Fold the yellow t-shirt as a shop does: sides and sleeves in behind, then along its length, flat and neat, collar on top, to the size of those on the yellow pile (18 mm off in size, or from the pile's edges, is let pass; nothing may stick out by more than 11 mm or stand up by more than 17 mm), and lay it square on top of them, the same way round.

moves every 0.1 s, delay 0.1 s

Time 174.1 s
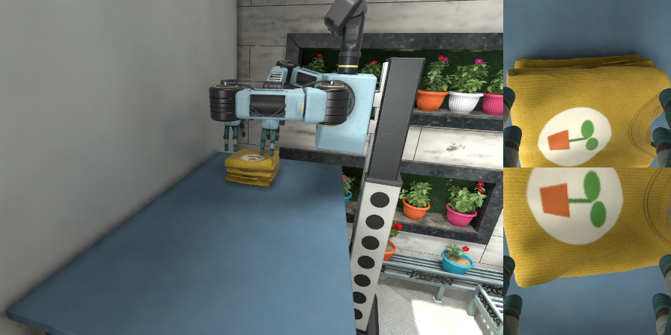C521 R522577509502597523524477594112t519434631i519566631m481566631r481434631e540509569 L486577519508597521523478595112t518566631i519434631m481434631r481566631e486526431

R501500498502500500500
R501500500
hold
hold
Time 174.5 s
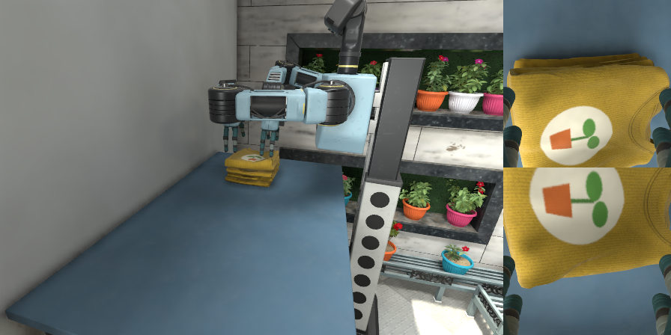C521 R522577508502597525524476594112t519434631i519566631m481566631r481434631e539509567 L486577518509597522522476595112t518566631i519434631m481434631r481566631e486527430

hold
hold
hold
R502500501 L501499501
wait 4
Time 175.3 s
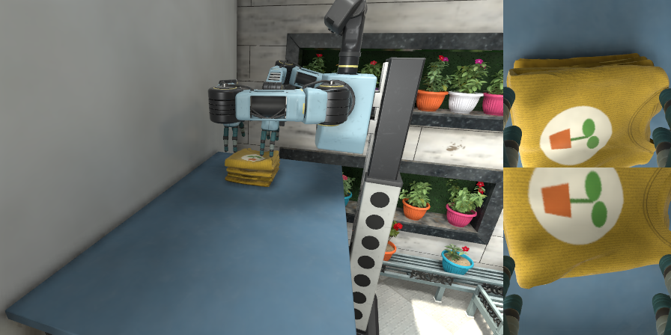C521 R522577509502597524524476594112t519434631i519566631m481566631r481434631e539509568 L486577518509597522522476595112t518566631i519434631m481434631r481566631e486527430

R501501501 L501503500501500501500
R501503503501500499500 L501506500
R501505504 L501509499502500501500
R502506504502500499500 L501510499
R502507504 L501510499502500500500
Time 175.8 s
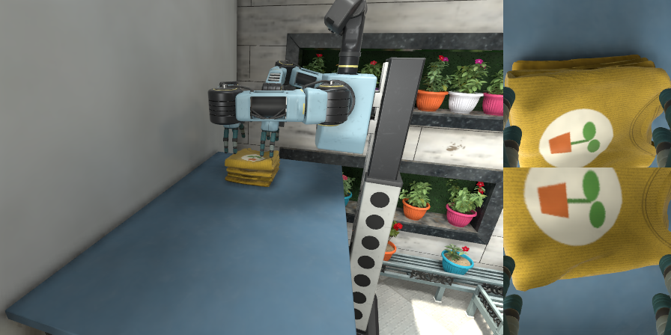C521 R522578510503597525524475594112t519434631i519566631m481566631r481434631e539510568 L486579518508597524523475594112t518566631i519434631m481434631r481566631e486528429

R502507503502500499500 L501510499502500500500
R501507502 L501509499502500500500
R501507501501500499500 L501509500
R501508501 L501508500
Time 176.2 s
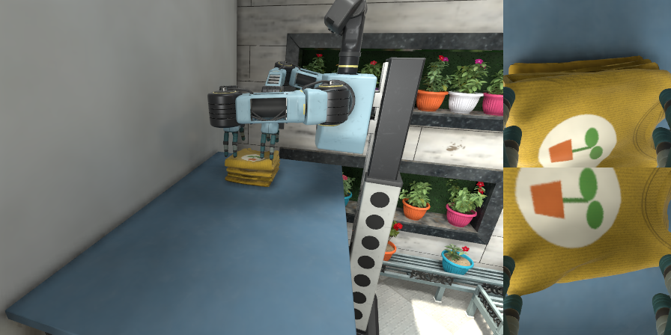C521 R523581510504596527523473593112t519434631i519566631m481566631r481434631e539511568 L486582518509596526523473594112t518566631i519434631m481434631r481566631e486530428

R501508501 L501508500501500501500
R501509500 L501508500
R501509500 L502509500
R501510500 L501509500
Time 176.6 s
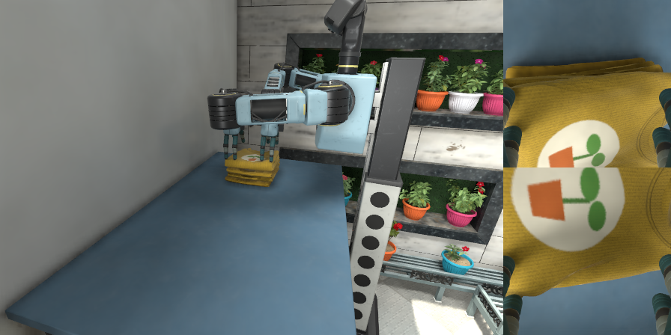C521 R523583511505596527523473593112t519434631i519566631m481566631r481434631e539512567 L486584518508596526523473593112t518566631i519434631m481434631r481566631e486530428

R501510500 L501508499
R501510500 L501508499
R501510500 L501507500
R501510500 L501507500
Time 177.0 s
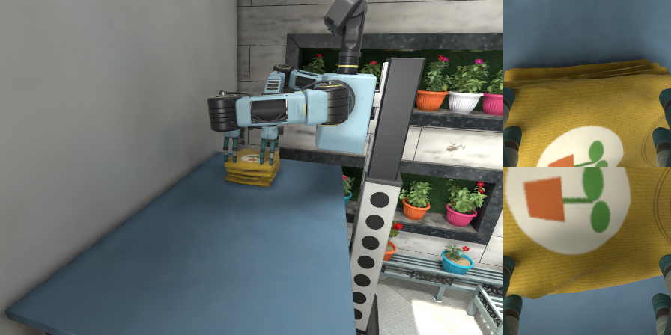C521 R523587511505596527523472593112t519434631i519566631m481566631r481434631e538513567 L486588518508596526523473593112t518566631i519434631m481434631r481566631e486532427

R501510500 L501507500
R501509500 L501506500
R501508500 L501506500
R501507500 L501505500
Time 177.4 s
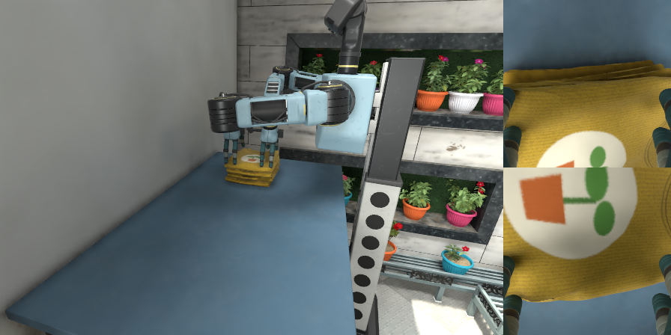C521 R523589511505596527523473593112t519434631i519566631m481566631r481434631e538515567 L486590518508596526523473593112t518566631i519434631m481434631r481566631e486533428

R501506500 L501505500m500501500
R501505499r500501500 L501504500
R501504499t500500499r500501499 L501504499m500501500
R500504498 Lm500502500
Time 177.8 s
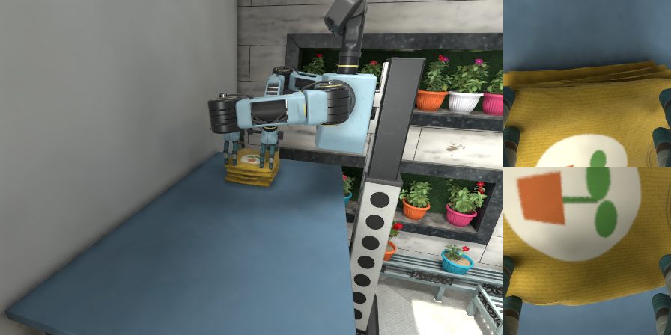C521 R523591510505596526523473593112t519434631i519566631m481566631r481434631e538516567 L486591518508596526523473594112t518566631i519434631m481432630r481566631e486533428

R500503497 L500503498
R500503496 L500502497m500503501
R500502495r500499500 L500502496m500503501
R500502494t499499500 L500501496
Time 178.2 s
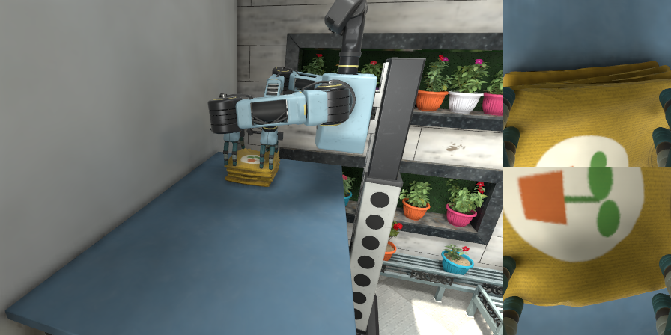C521 R522591510504596526523474594112t519435631i519566631m481566631r481436631e537516566 L486591518508596526523473594112t518566631i519434631m481433630r481566631e486533428

R500502493r500497500 L500501495m500503502
R500502493t499498500 L500501495
R500502494r500497500
R500501496 L500502497i500499499
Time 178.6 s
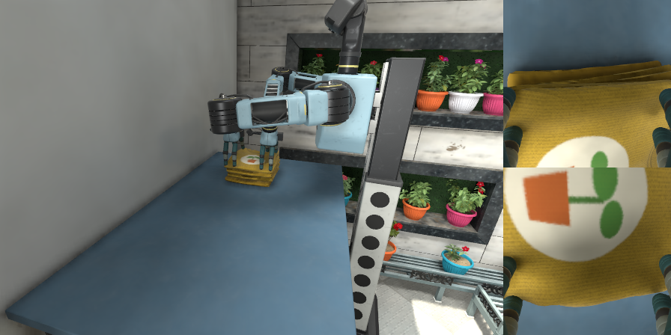C521 R522591508504596526523473594112t518434631i519566631m481566631r481433631e536516564 L486591516508596526523473594112t518566631i519434631m481435632r481566631e486533426

hold
Rt500499499 L500502498
Lm500499499
Rt501499499r500501500
Rt501499500 Lm500498499
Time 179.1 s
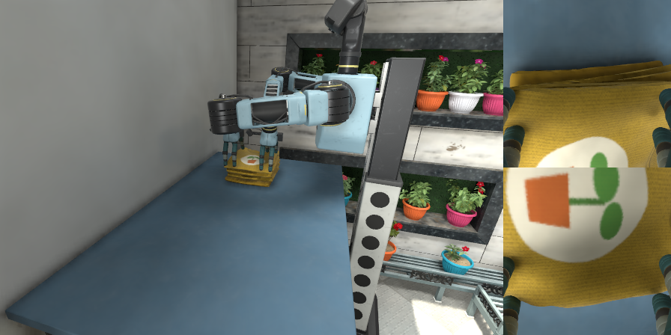C521 R522591507504596527523473593112t518434631i519566631m481566631r481432631e536516564 L486591516508596526523473594112t518566631i519434631m481436632r481566631e486533426

Rr500501500
Lm500497499
Rr500501500 Li500499500
Rt500501500 Lm500497499
Lm500497499
Rr500501501 L501500499m500496499
R501496500 L501496499
R501491500r500502501 L501491499
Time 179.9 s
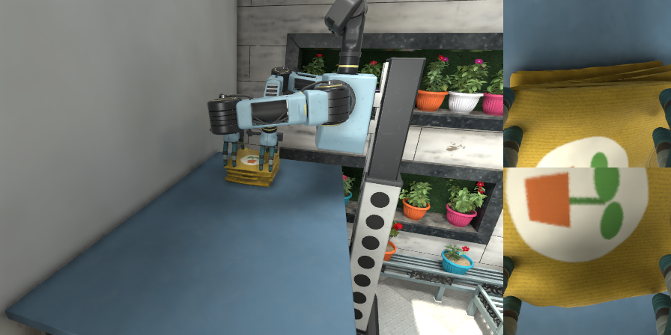C521 R522591507505596527523473593112t519434631i519566631m481566631r481433631e536516564 L486591516508596526523473594112t518566631i519434631m481435631r481566631e486533426

R501486500t500500501 L501487500
R501483500r500501500 L501483500
R501480501 L501480501500500500500m500501500
R501479501r500499500 L501478502i500501500
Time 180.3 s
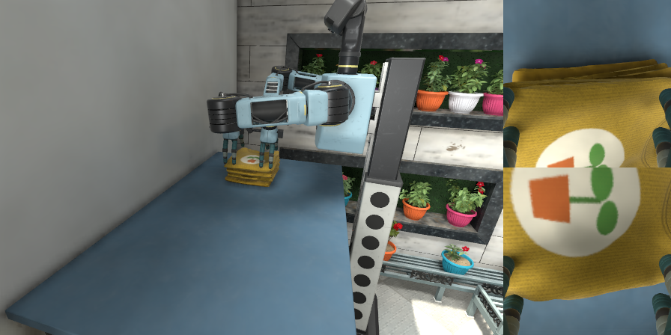C521 R522587507505596527523473593112t519434631i519566631m481566631r481435631e536514564 L486587516508596526523473593112t518566631i519433631m481432631r481566631e486532425

R502477503499500501500 L501477504498500500500
R502476505498500501500r500499500 L502476506497500500500m500501500
R503474507497500502500 L502475508496500500500
R504473510496500502500 L502473511496500500500
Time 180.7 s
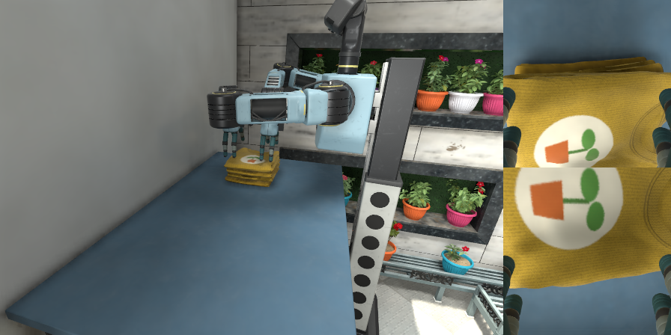C521 R522580508504597526524474594112t519434632i519566631m481566631r481434631e538512566 L486580517508597524523474594112t518566631i519434631m481434631r481566631e486529427

R504472511496500502500 L503471513496500500500
R505472512497500501500 L503471514496500500500
R504479510498500501500 L502478511
hold
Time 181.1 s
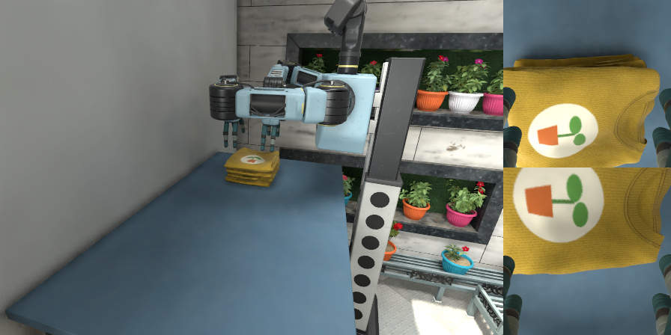C521 R523571512501598521524479595112t519434632i519566631m481566631r481434631e543507572 L486571521508598520523479595112t518566631i519434631m481434631r481566631e486524434

hold
hold
hold
hold
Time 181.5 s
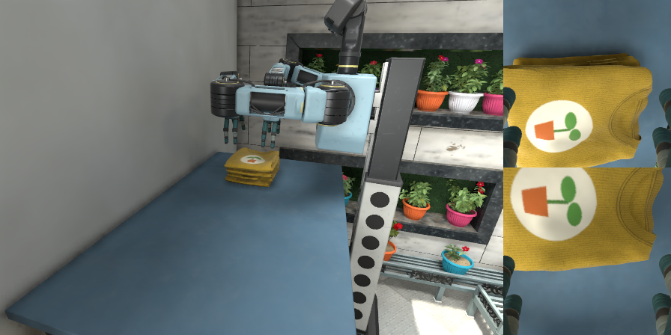C521 R523570512501598521524479595112t519434632i519566631m481566631r481434631e543507573 L486570522508598519523479595112t518566631i519434631m481434631r481566631e486523435

R501501498499500500500t500502500i500498500m500498500r500502500 L500497501499500500500
R501502497498500500500t500506501i500492502m500492502r500508502e500499500 L499495502498500500500
R500504496t500504500i500496500m500496500r500505500 L498493503497500501500
R500505496497500500500t500503499i500497499m500497499 L498492504496500501500
R500505496t500502499i500498499m500498499r500502499 L498491504496500501500
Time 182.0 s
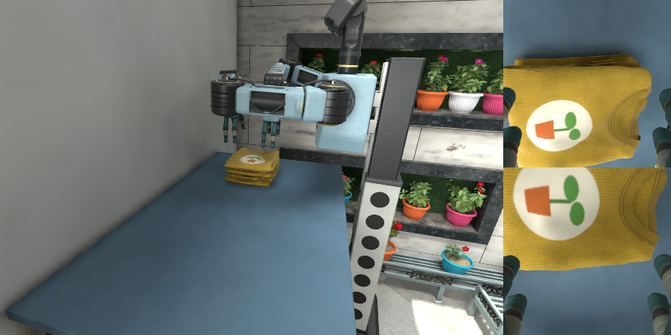C521 R523571511501598520524481595106t519439632i519561632m481561632r481439632e543507573 L486568522508598517523481596112t518566631i519434631m481434631r481566631e487522437

R500506496497500500500t500503499i500497499m500497499r500503499 L498491504496500501500
R500506496497500501500t500504500i500496500m500496500 L498492504496500501500
R500507496497500501500t500505500i500496500m500496500r500504500 L498492503497500501500
R500507496497500501500t500505500i500495500m500495500r500504500 L498492503497500501500
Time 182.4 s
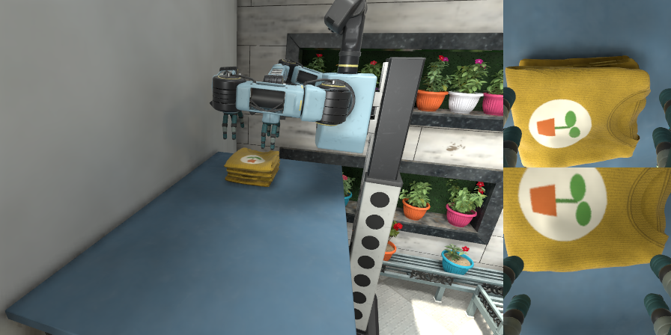C521 R523573510501599517524483596099t519443631i519558631m481557631r481442631e543508574 L485566524507599513523486596112t518566631i519434631m481434631r481566631e488520441

R500507496t500505500i500495500m500495500r500504500 L498492503497500501500
R500507496497500500500t500504500i500496500m500495500r500504500 L498493503496500501500
R500508496497500500500t500505500i500495500m500495500r500504500 L498493503496500501500
R500508497497500500500i500495500m500496500r500504500 L498494503496500501500
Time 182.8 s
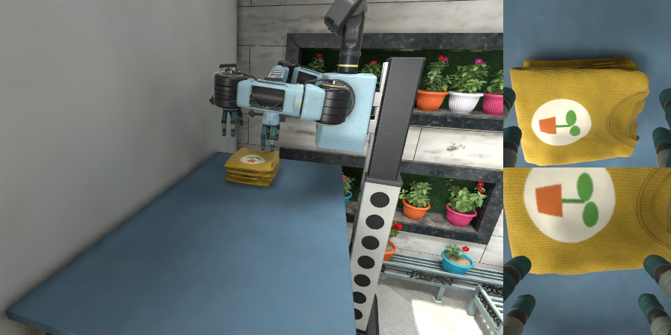C521 R522575509501599514524486596088t519448631i519553631m481552631r481447631e543510574 L484564525506599509523489597112t518566631i519434631m481434631r481566631e489518444

R500509497497500501500t500505500i500495500m500495500r500504500 L499494502497500501500
R500509497i500495500m500496500r500504500 L499495502497500501500
R500510497497500501500t500505500i500495500m500495500r500504500 L499495502497501501500
R500510496i500496500m500496500r500504500 L499495501496501501500
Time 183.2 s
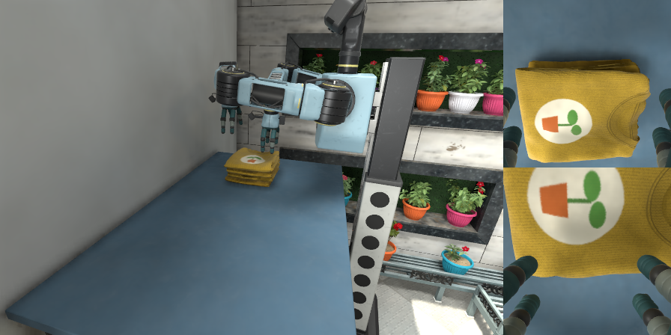C521 R522578508500599511524489596077t519454631i519547631m481547631r481451631e543512574 L483562526505600506523493597112t518566631i519434631m481434631r481566631e490517447

R500510497497500500500t500504500i500495500m500495500r500505500 L499496501496500501500
R499510497497500500500t500503500r500505500 L500496501496500502500
R500510497497500500500t500504500i500495500m500495500r500505500
R500510497497500501500r500505500 L501498500497500501500
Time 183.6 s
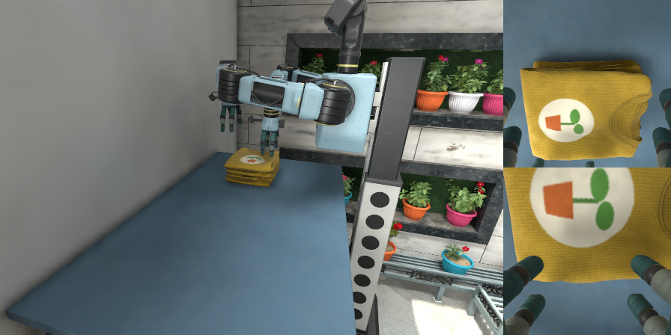C521 R522581507500600508524492597068t519458631i519542631m481542631r481456631e543514575 L482561526504600501524498597112t518566631i519434631m481434631r481566631e491515450

R499510497497500501500t500505500i500495500m500495500r500505500 L501499500
R499511497m500496500r500505500
R499513497497500500500t500505500i500495500m500495500r500505500
R498514497497500500500i500496500m500496500r500505500
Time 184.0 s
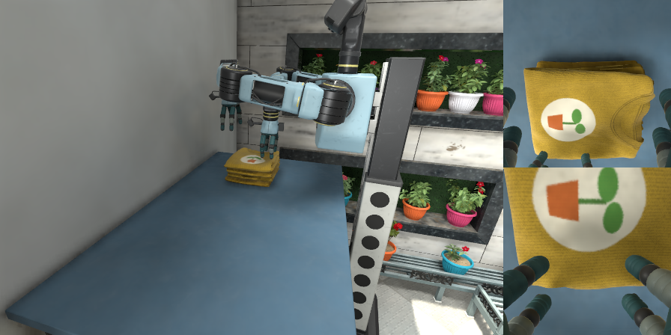C521 R521584506500600506524495597059t519463631i519538631m481538631r481461631e543515575 L482561526504600499524500597112t518566631i519434631m481434631r481566631e491515451

R498515497497500500500t500504499i500494499m500494499r500506499
R498515497497500500500t500512498i500482497m500482497r500518497
R499514498497500500500t500503500i500495500m500495500r500505500
R499512498t500499501i500502501m500502501r500499501
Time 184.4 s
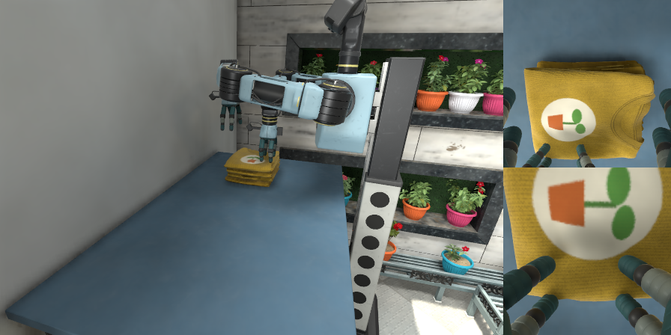C521 R520589506500600502524498597038t519472630i519526630m481526630r481473630e542519576 L482561526504600499524500597112t518566631i519434631m481434631r481566631e491515451

R500511499498500500500t500495501
R500510499
R501509500
R501508500
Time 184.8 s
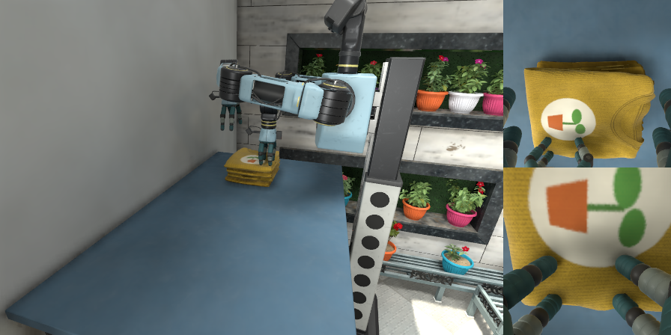C521 R520592505500600500524500597047t519468631i519531631m481531631r481469631e542521576 L482561526504600499524500597112t518566631i519434631m481434631r481566631e491515451

R501508499r500498500
R501507499m500502500
R501506499
R501505500r500497500
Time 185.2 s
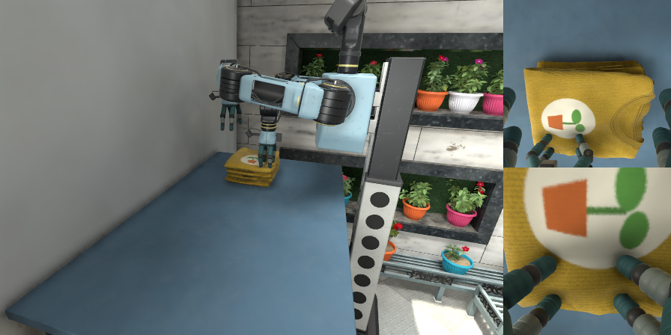C521 R520595505500600500524500597047t519468631i519531631m481531631r481469631e542522576 L482561526504600499524500597112t518566631i519434631m481434631r481566631e491515451

hold
Ri500501500
R501504500m500502500r500497500
R501504499
Rr500497500
hold
Ri500501500r500496501
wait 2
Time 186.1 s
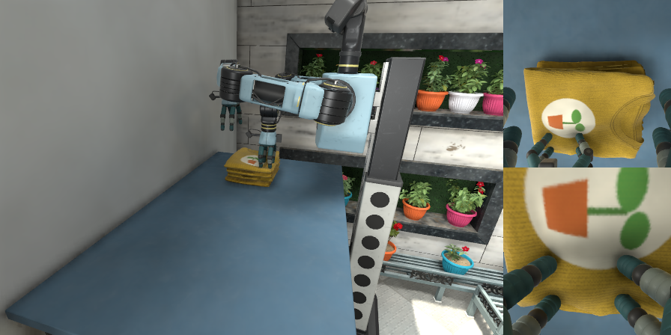C521 R520595505500600500524500597048t519468631i519532631m481532631r481468631e542522576 L482561526504600499524500597112t518566631i519434631m481434631r481566631e491515451

Ri500502500r500496501
Rm500502501
Rt500499501 L500500499
Rr500495501
Ri500501500
hold
Rm500503500 L500499499
Rt500498500
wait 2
Rr500495501
Ri500502501
R502501500
R502496500t500497500i500503501m500504501r500494501
R502492500m500505501r500493501
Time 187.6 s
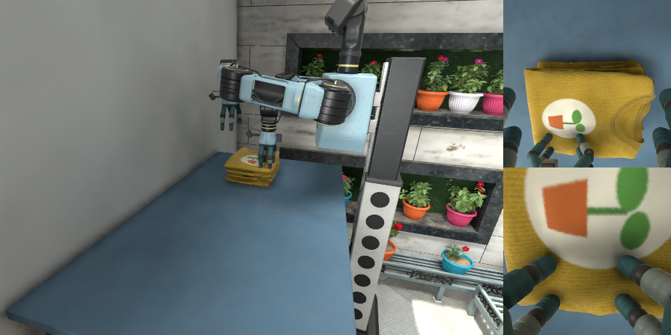C521 R520595505500600500524500597049t519467631i519532631m481532631r481467631e542522576 L482561526504600499524500597112t518566631i519434631m481434631r481566631e491515451

R502488500t499497500i500503501
R501484501t499496500i500504500m500505500r500494500
R501482501r500495500
R501482501t500499500m500501500r500499500
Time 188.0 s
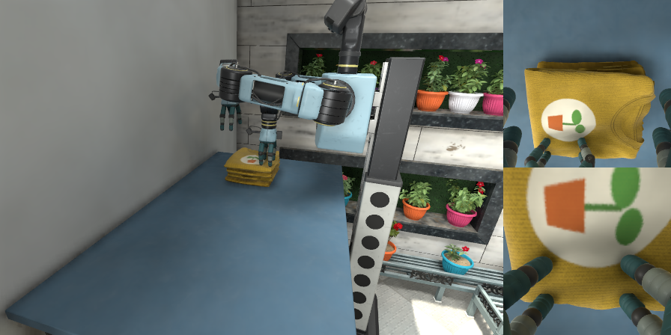C521 R520591506500600500524500597057t518463631i519536632m481537632r481461632e543520577 L482561526504600499524500597112t518566631i519434631m481434631r481566631e491515451

R502482501t501498500i500502500m500501500r500500499 L501500499
R502481502t501499500r500501499
R502480503t500498500i500502500m500501500
R502480503500500501500t500497500i500503500m500503500r500498500
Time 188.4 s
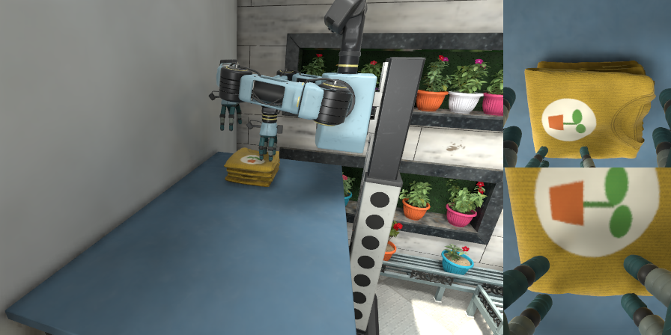C521 R521585506500600500524500597060t519462631i519538632m481538632r481461631e544517578 L482561526504600499524500597112t518566631i519434631m481434631r481566631e491515451

R503480504t500499500i500502500m500502500r500499500
R504479504t500495500i500505500m500505500r500495500
R504479505501500501500t500499500i500502500m500502500r500499500
R505478505t500493500i500507500m500507500r500493500
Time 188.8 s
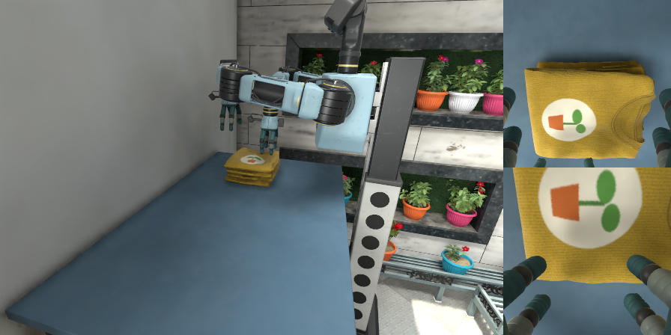C521 R521579508499600500524500597067t518458631i519541632m481542632r481458631e546514580 L482561526504600499524500597112t518566631i519434631m481434631r481566631e491515451

R505478506t500498500i500502500m500502500r500498500
R506477507500500501500t500492500i500509500m500509500r500491500e510486507
R507477507t500497500i500502500m500502500r500498500e510488507
R507476508t500490500i500510500m500510500r500490500e511488508
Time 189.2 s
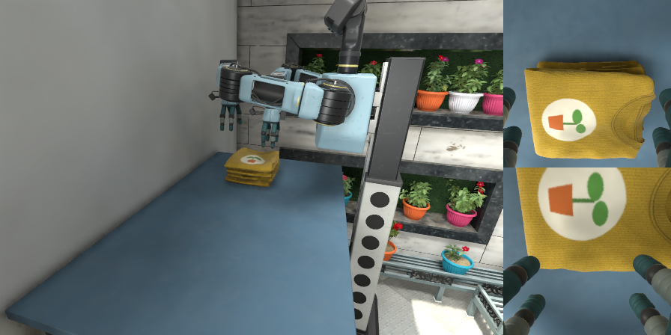C521 R523572510498600500524500597079t518452631i519547632m481548632r481453631e549511582 L482561526504600499524500597112t518566631i519434631m481434631r481566631e491515451

R507476508t500495500i500504500m500504500r500496500
R507475509501500501500t500490499i500512499m500512499r500488499
R508475509
R507480508r500493500
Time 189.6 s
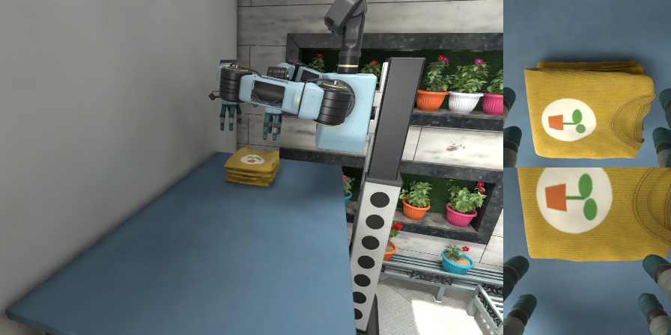C521 R525564513497600501524500597099t518442631i519557631m481557631r481443631e552507584 L482561526504600499524500597112t518566631i519434631m481434631r481566631e491515451

R505487505t500498500m500503500
hold
hold
hold
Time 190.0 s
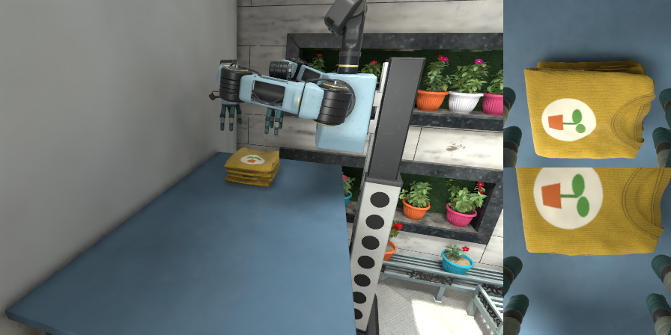C521 R526561514497600501524500597104t518440631i519560631m481560631r481440631e554506585 L482561526504600499524500597112t518566631i519434631m481434631r481566631e491515451

hold
hold
hold
hold
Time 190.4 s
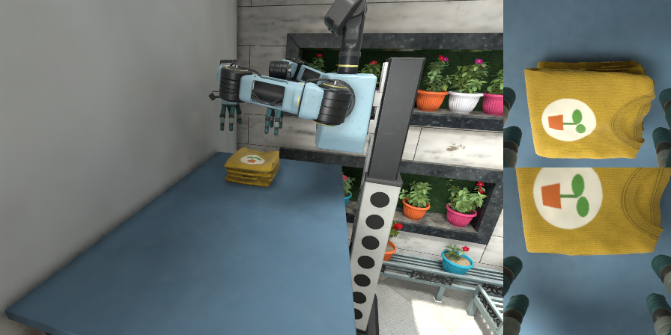C521 R526561514497600501524500597104t518440631i519560631m481560631r481440631e554506585 L482561526504600499524500597112t518566631i519434631m481434631r481566631e491515451

hold
hold
hold
hold
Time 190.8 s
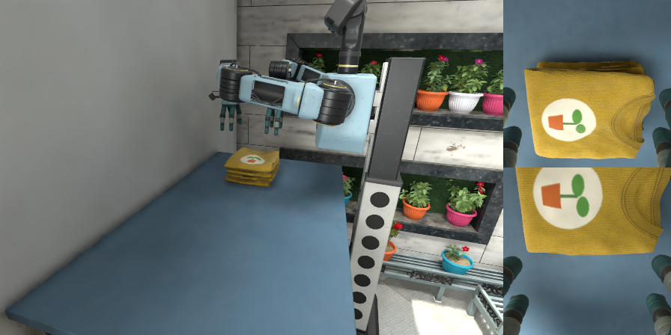C521 R526561514497600501524500597104t518440631i519560631m481560631r481440631e554506585 L482561526504600499524500597112t518566631i519434631m481434631r481566631e491515451

done
